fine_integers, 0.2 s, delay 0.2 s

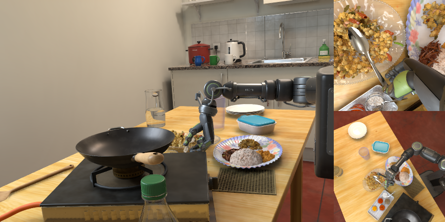R 540 -235 40, 63 54 -55, -50 -26 -83, 18, tips 16 33 113, 25 67 113, 7 67 114, -12 46 63, -26 44 57. Camera 66 719 401, 49 -84 -21, -87 -49 -8
53963,-23487,3954,-19237,10416,-4195,1765,1591,3285,11285,2548,6678,11339,696,6663,11385,-1175,4626,6267,-2609,4396,5730

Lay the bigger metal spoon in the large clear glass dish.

52362,-24371,5976,-19245,10398,-4189,1833,1622,3233,11297,2540,6795,11353,696,6819,11384,-1177,4618,6301,-2601,4401,5764
